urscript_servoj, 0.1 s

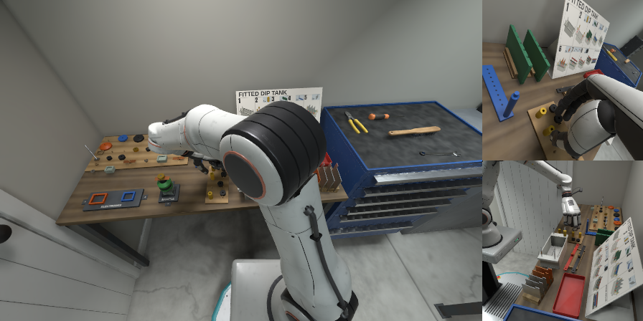R joints -46 22 103 -63 80 96, 530 287 89, 1 -1 -100, 61 -79 1, 31, tips 22 40 176, 34 92 178, 9 93 178, -14 57 93, -30 55 85. Torso joints 496. Base. Camera 20 159 710, 66 0 -75, 1 -100 0
servoj([-0.7995, 0.3827, 1.7898, -1.1078, 1.3973, 1.6724])
rq_move(196)
set_thumb([0.022, 0.040, 0.176])
set_index([0.034, 0.092, 0.178])
set_middle([0.009, 0.093, 0.178])
set_ring([-0.014, 0.057, 0.093])
set_little([-0.030, 0.055, 0.085])
set_torso([0.496])
set_base([0.000, 0.000, 0.0000])

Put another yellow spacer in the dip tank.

servoj([-0.8011, 0.4136, 1.7736, -1.0934, 1.4023, 1.6951])
set_thumb([0.022, 0.039, 0.176])
set_index([0.034, 0.093, 0.178])
set_base([0.000, 0.000, 0.0001])
